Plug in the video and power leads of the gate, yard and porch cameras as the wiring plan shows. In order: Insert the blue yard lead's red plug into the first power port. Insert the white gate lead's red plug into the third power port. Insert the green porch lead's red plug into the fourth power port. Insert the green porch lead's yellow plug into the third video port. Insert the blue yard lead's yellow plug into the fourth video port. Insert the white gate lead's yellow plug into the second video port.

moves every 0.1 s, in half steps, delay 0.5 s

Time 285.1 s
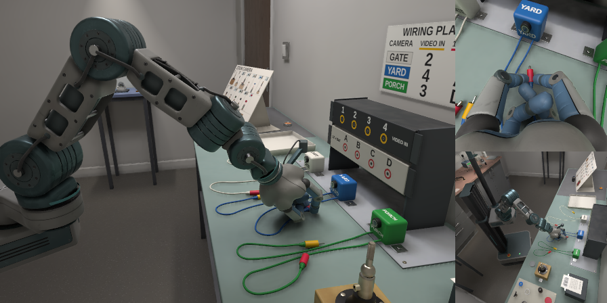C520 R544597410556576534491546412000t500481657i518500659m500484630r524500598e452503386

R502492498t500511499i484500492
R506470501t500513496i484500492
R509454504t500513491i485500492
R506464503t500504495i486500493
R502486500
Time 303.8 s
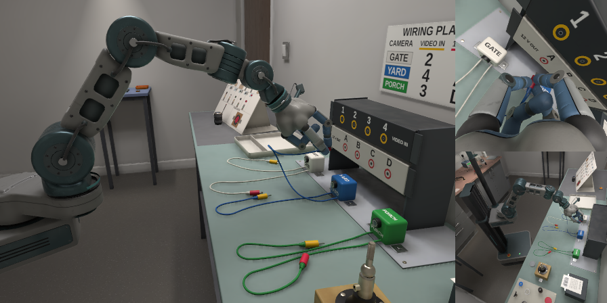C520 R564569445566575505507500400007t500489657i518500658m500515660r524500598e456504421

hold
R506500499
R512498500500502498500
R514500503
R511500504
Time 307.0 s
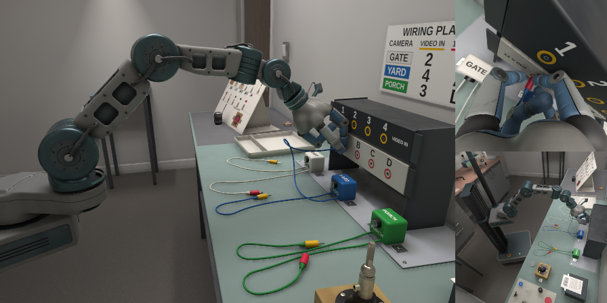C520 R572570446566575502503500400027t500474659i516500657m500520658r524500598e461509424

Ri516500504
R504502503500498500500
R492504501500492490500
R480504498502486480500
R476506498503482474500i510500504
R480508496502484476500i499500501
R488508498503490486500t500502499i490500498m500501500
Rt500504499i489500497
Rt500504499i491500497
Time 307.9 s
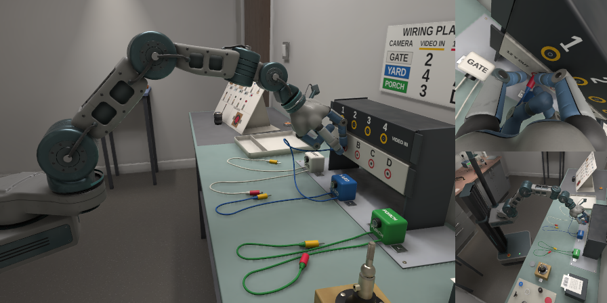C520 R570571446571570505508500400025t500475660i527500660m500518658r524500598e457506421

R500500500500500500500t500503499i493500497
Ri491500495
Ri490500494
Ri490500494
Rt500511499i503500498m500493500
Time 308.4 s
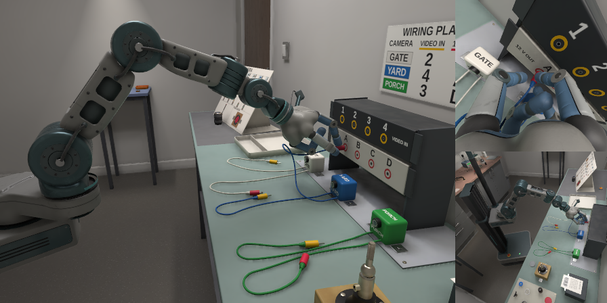C520 R567571446578561512516500401023t500477659i522500660m500519658r524500598e454503417

Ri507500499
Ri508500500m500492500
Rt500503500i511500502m500495499
Rt500503500i505500502m500496499
Rt500504500i502500502m500494498
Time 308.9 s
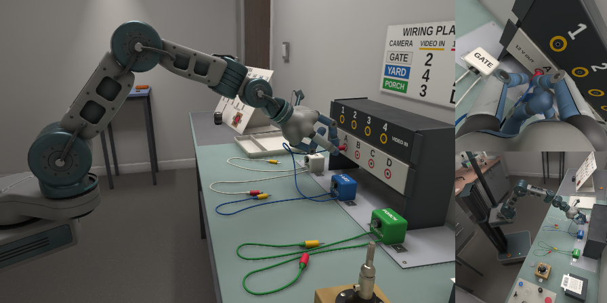C520 R567571446578561512516500401018t500482658i516500655m500518658r524500598e454503416

Rt500505499i498500501m500491497
R500500500t500505498m500489495
Rt500505497m500487494
Rt500505495m500486492
Rm500486492
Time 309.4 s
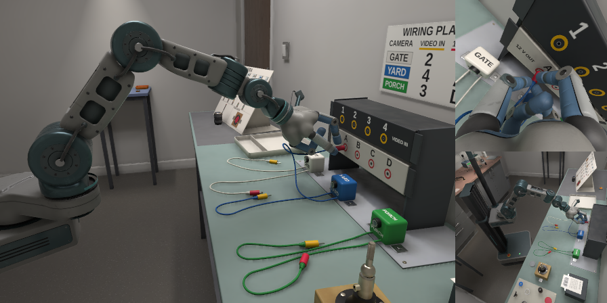C520 R567571446578561512516500401003t500490659i526500657m500512659r524500598e454503416

hold
hold
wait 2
R502496502
R506494501
R510496502
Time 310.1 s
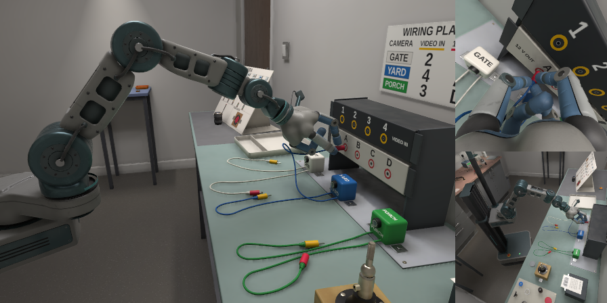C520 R567572446578561512515500401002t500489657i524500657m500509658r524500598e454503416

R516498503500500500500
R520500504t500503500m500501500
R524500502t500505500
R522500502t500507500
Rt500507500
Rt500506499m500496500
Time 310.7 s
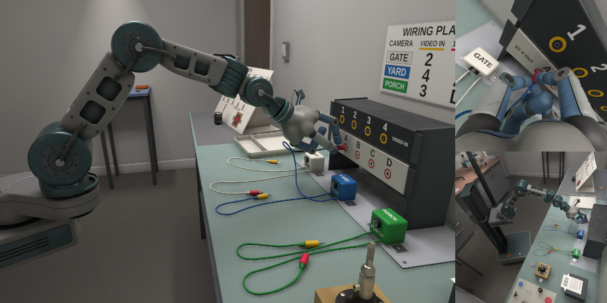C520 R568571446578562512516500401002t500488657i524500657m500509657r524500598e454503417

Rm500493499
hold
R519500497
R518500499
hold
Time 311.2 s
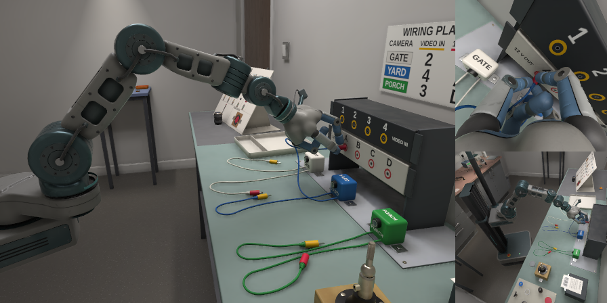C520 R569571446577562512516500401002t500492659i524500657m500513658r524500598e456504417

R518502501
hold
R514502501
R508502501
R502502500
R498502502
Rt500496497m500495496
Rt500490499
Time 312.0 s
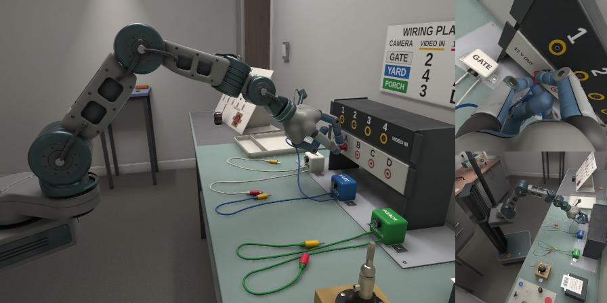C520 R569571446577562512516500401002t500492659i524500657m500513660r524500598e455504417

Rt500490499m500494496
Rt500497499m500491494
Rt500505499m500489493
Rt500507500m500487493
Rm500488495
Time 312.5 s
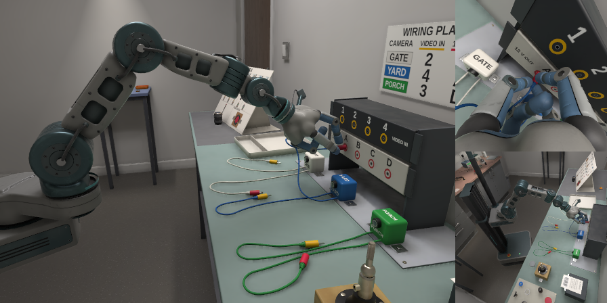C520 R568571446578561512515500401004t500490658i524500657m500513659r524500598e455503417

Rm500492496
Rt500489498m500507500
Rt500490498m500507500
Rt500490498m500507500
Rt500498500m500507499
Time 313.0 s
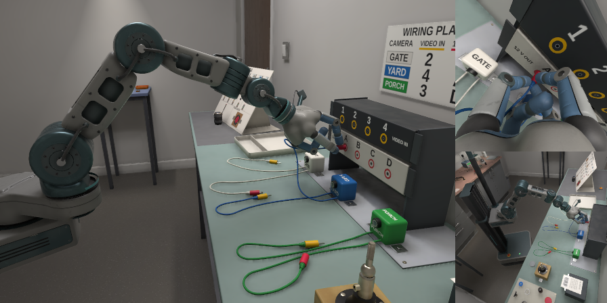C520 R569571446578562512515500401003t500488658i524500657m500509656r524500598e455503417

Rt500502501m500507499
R501500496m500504500
Ri500500501m500501501
Rm500499501
hold
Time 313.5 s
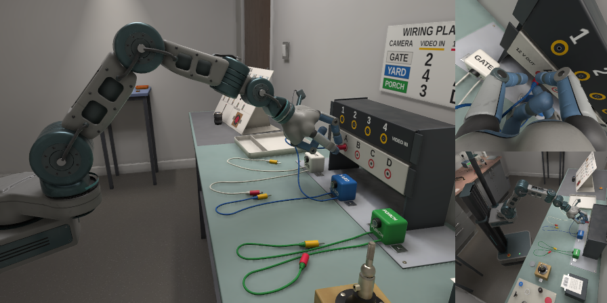C520 R568571447578562512516500401021t500477656i524500657m500517657r524500598e455503417

hold
R482486497501502508500
R460470495499502516500
R431462489498504524500
R410466483497504528500
R398476481497504528500
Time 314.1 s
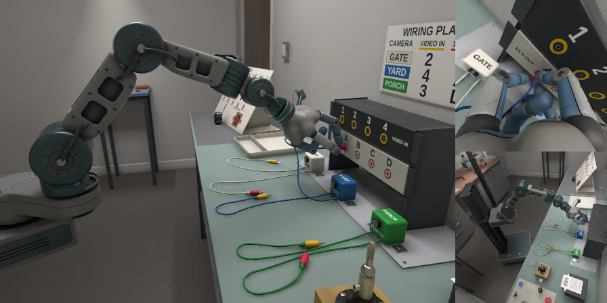C520 R568571446578562512516500401022t500480657i524500658m500520657r524500598e455503417

R394488478497506530500
R395502476497506530500
R395512476497506530500e450482473
R395520475497504530500
R399530473497504530500
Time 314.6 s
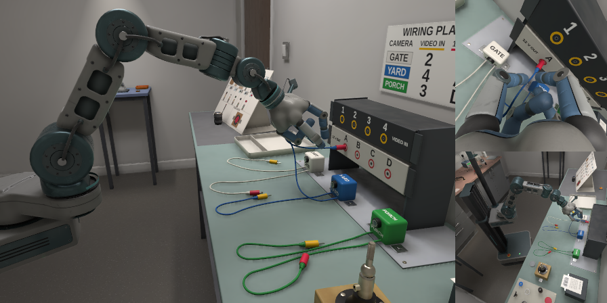C520 R552564444566574510513501401021t500480657i524500658m500520657r524500598e442494413

R407546475496506532500
R417560475496506532500
R447572478497506530500
R477578483497504530500
R499568494497504526500
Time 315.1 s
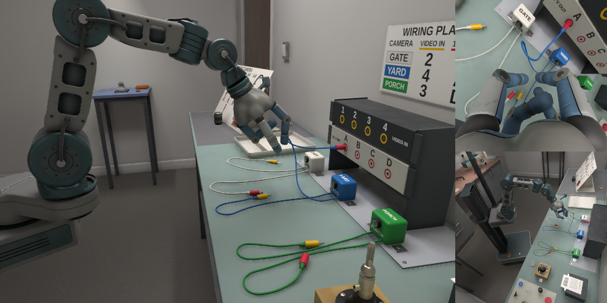C520 R523567437546589505508502400021t500480657i524500658m500520657r524500598e429489407

R507548497498504520500
R504522499500502512500
hold
R500500500
hold
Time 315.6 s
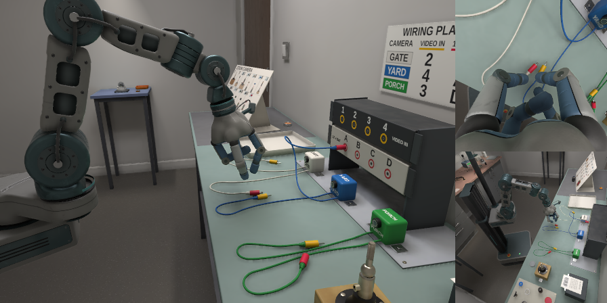C520 R508582432524597501503500400021t500480657i524500658m500520657r524500598e432490407

Ri506500499
hold
Ri505500500
hold
hold
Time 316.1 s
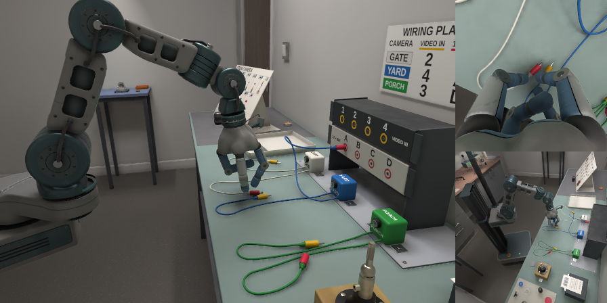C520 R509589432514599500502500400021t500480657i524500658m500520657r524500598e439493409

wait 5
R511506508500502502500
R522514512499502506500
R522518512501502508500
R515518507501502506500
R506514503
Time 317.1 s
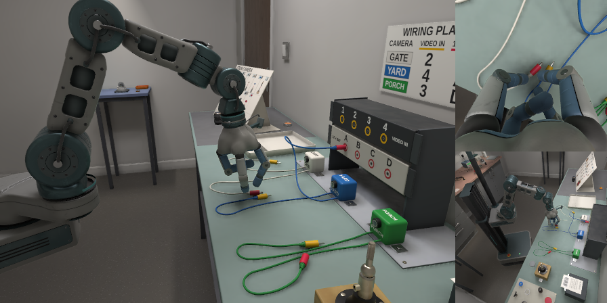C520 R509589432514599500502500400021t500480657i530500658m500520657r524500598e439493409

R504512503
R502510500
R504508501
R502506500i501500500
hold
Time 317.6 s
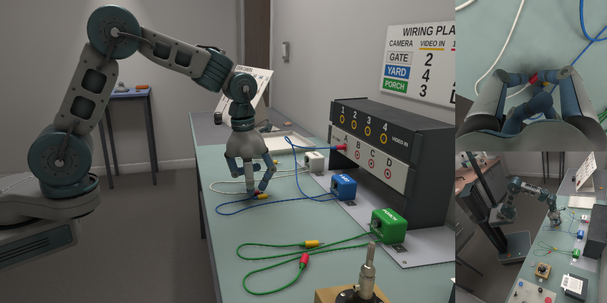C520 R513593434509600500500500400021t500480657i530500658m500520657r524500598e445496412

hold
Ri501500500
Rt500508500m500493500
R500502500i499500500
Ri498500500m500493500
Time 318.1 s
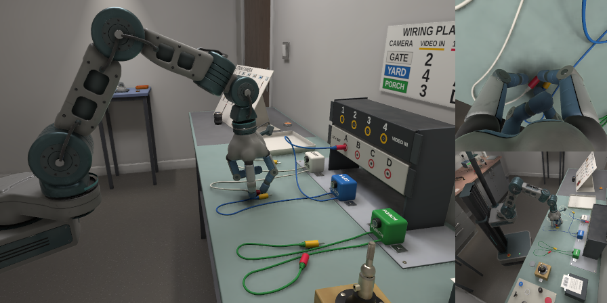C520 R514594434509600500500500400021t500480657i531500657m500520657r524500598e447497413

Rt500503500i497500501m500493500
Rt500504500i496500501m500493500
Rt500506499m500493499
Rt500508498i495500499m500492499
Rt500510496i495500498m500490497
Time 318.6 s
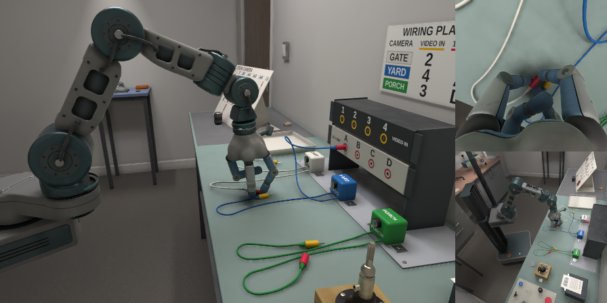C520 R514594434509600500500500400010t500486658i531500657m500515658r524500598e447497413

Rt500511494i495500497m500487495
Rt500511492i498500497m500484492
hold
hold
Rt500501500i500500501m500495497
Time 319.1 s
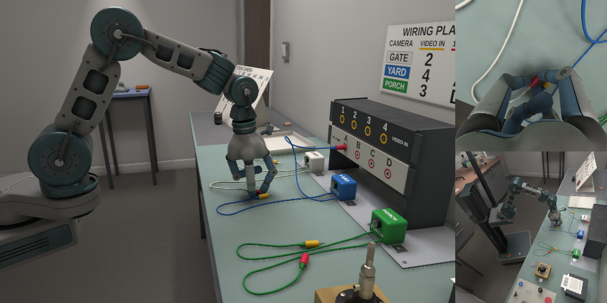C520 R514594434509600500500500400008t500487659i530500659m500514660r524500598e447497413

R500506502500500498500t500502500i500500502
R498504502501500486500t500503500m500495496
R496502501501500474500t500506498m500492495
R494502501502500468500t500509496i498500500m500489494
R494502499500500465500t500510495m500485492
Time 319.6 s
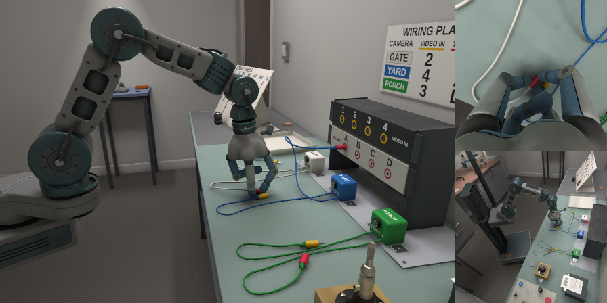C520 R514594434509600500500500400008t500487658i531500657m500514660r524500598e447497413

R496502499500500465500e460488485
R496504499500500465500
R494504497500500465500
R494504499500500465500t500502498i500500498m500495498
R496506501500500465500m500491497
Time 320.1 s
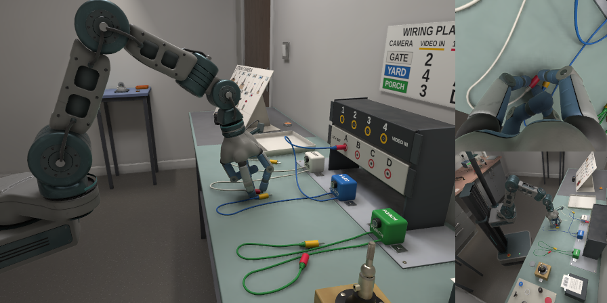C520 R513594434528596500500500400008t500487659i531500659m500514659r524500598e440494412

R496506499500500465500t500504496i501500497m500489496
R496508501500500465500t500507496i500500499m500489496
R498508502502500470500t500510495m500487495e510514534
R498506502501500482500t500513495i499500501m500486493e508512524
R500504500t500515495m500484491
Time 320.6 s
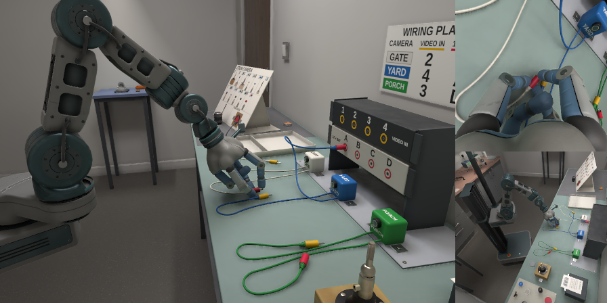C520 R513595434560580500500500400009t500486658i531500657m500513659r524500598e430491411

Rt500517494m500484491
R502502500500500500500t500517493
Rt500517491m500483491
hold
R500504498t500498498i493500501
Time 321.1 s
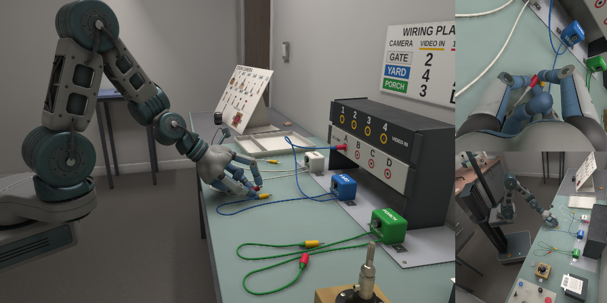C520 R512595434575566501500500400007t500487658i531500657m500512660r524500598e431492416

Rt500497497
Rt500496496i493500501m500482491
Rt500503496i492500500m500489494
Rt500509496i493500500m500492495
Rt500515497i493500500m500493496
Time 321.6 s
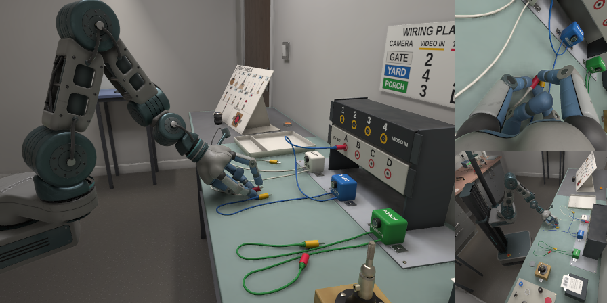C520 R512595434576565501501500400007t500489658i529500657m500515660r524500598e431493417

Rt500514498i491500499
hold
Ri496500497
Ri500500498
Ri503500499m500490495
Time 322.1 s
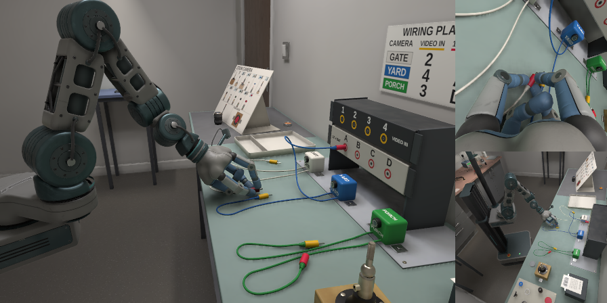C520 R512595434576565501500500400008t500484657i522500659m500510658r524500598e431493417

Rt500509496i501500498m500491495
Ri499500497
Ri495500496
R500494500
R500484500
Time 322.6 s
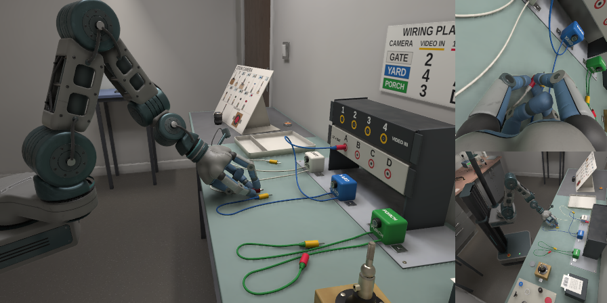C520 R512595434576565501501500400008t500486659i521500659m500513659r524500598e431493417

R506464501e478492465
R510452500
R506464499
R502486502
hold
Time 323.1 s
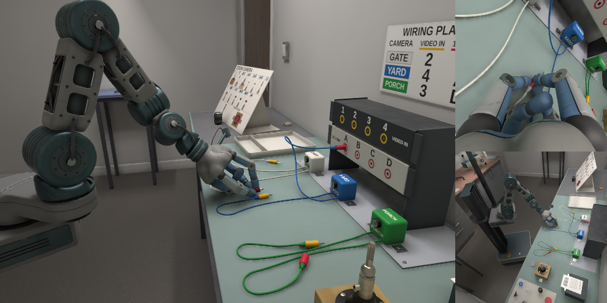C520 R512594434575566501500500400008t500488659i518500655m500514659r524500598e430492415

R500500498
hold
hold
R499466492500498502500
R503432484
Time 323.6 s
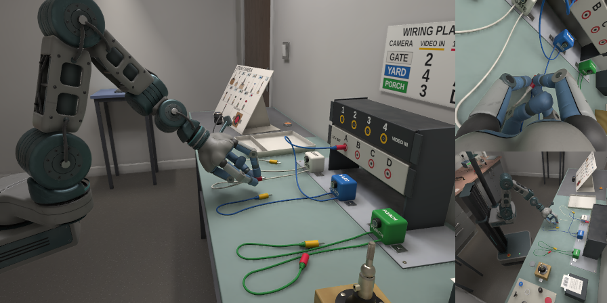C520 R514587435575566500500500400008t500488659i518500655m500514659r524500598e426490410

R520414471499496504500
R541414463499494506500
R563422455499494506500
R578436453499494506500
R593456458501494506500
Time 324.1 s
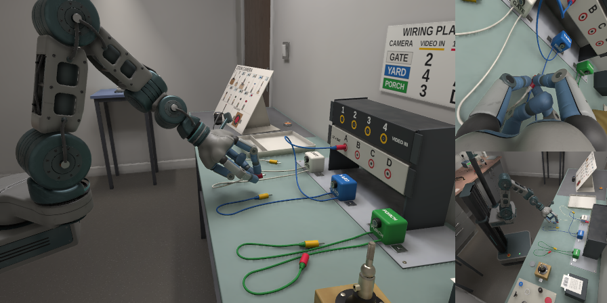C520 R514582434575566501501500400008t500488659i518500655m500514659r524500598e425490408

R601472460501494504500
R606490465499494504500
R609504473499494504500
R609518483501494504500
R603530491501494504500
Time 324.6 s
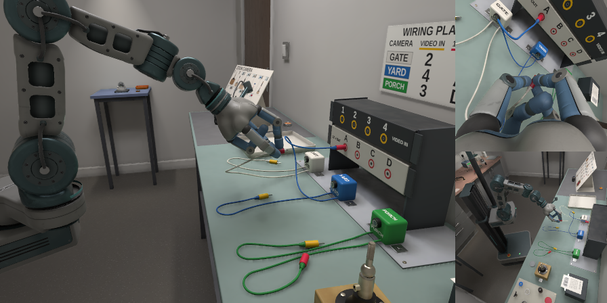C520 R531562422571571504507500400008t500488659i518500655m500514659r524500598e422489396

R592536499500494502500
R574536506500494502500
R551530509500496502500
R533522508
R517512507
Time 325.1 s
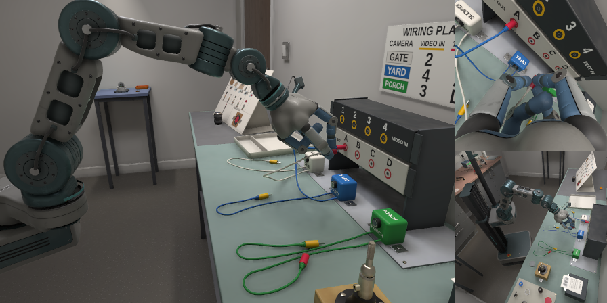C520 R559563415566574508512500401008t500488659i518500655m500514659r524500598e446498399

hold
hold
hold
hold
R504502503
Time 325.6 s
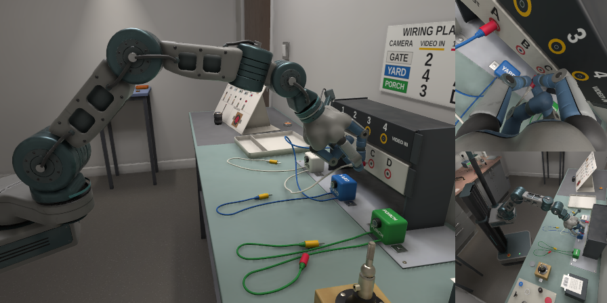C520 R572570416564576510515500401008t500488659i518500655m500515659r524500598e459507401

R509502504502498500500
R513502505
R512502500
hold
hold
R506500501
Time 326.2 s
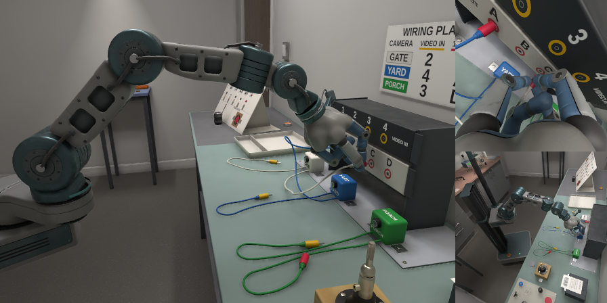C520 R572570416565575510516500401008t500488659i518500655m500515659r524500598e460508401

R510500502
R512500502i500500502
R514502503i496500501m500491495
Ri493500500m500492496
Ri493500500
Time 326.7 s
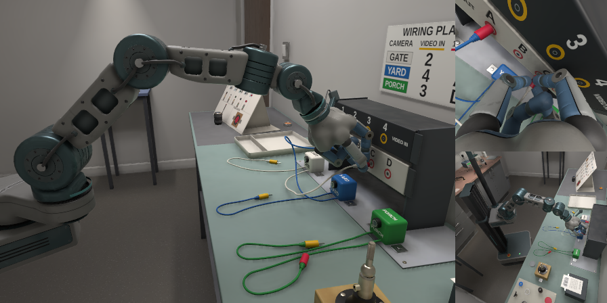C520 R574570416565576511516500401008t500488659i517500655m500514659r524500598e461509401

Ri494500500m500492496
Ri497500501
R506510503i501500502m500493496
hold
R502506502500500498500e497502495
